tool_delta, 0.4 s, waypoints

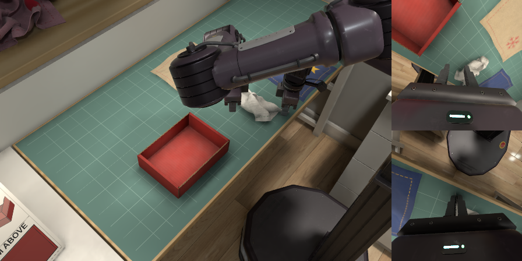R 330 966 839, 0 100 -1, -20 -1 -98, 5. L 136 854 773, 11 98 18, 2 -19 98, 35. Base. Camera 979, 2 79 61, 100 -3 0

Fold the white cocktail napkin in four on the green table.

R500499495500500500502 L500500500 B500500500
